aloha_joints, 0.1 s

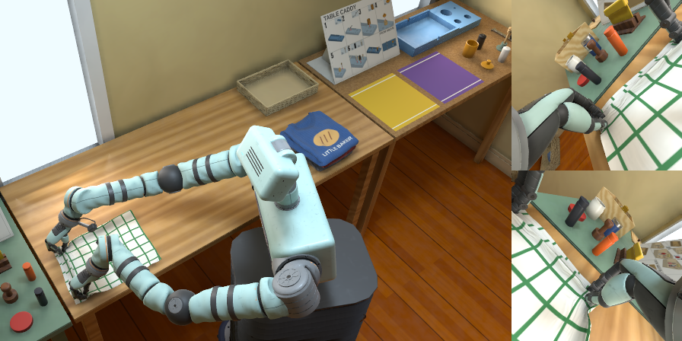R joints 66 26 -21 50 64 -70 11, 721 -188 15, 2 1 -100, 91 40 3, 0, tips 13 31 105, 18 42 105, 4 42 106. L joints 80 7 -55 53 52 -100 110, 648 -23 15, 2 1 -100, -93 -37 -2, 0, tips 14 -36 105, 17 -48 105, 4 -42 107. Torso joints 189. Base. Camera 387 889 1491, -17 -66 -73, -98 19 6
[1.398, 0.123, -0.962, 0.918, 0.911, -1.743, 1.923, 0.00, 0.014, -0.036, 0.105, 0.017, -0.048, 0.105, 0.004, -0.042, 0.107, 1.155, 0.459, -0.361, 0.879, 1.118, -1.228, 0.184, 0.00, 0.013, 0.031, 0.105, 0.018, 0.042, 0.105, 0.004, 0.042, 0.106, 0.189, 0.000, 0.000, 0.000]

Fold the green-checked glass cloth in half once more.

[1.396, 0.119, -0.966, 0.906, 0.910, -1.732, 1.917, 0.00, 0.015, -0.051, 0.099, 0.017, -0.039, 0.102, 0.004, -0.035, 0.103, 1.156, 0.458, -0.361, 0.868, 1.118, -1.222, 0.177, 0.00, 0.014, 0.050, 0.099, 0.017, 0.034, 0.102, 0.004, 0.035, 0.103, 0.189, 0.000, 0.000, 0.000]
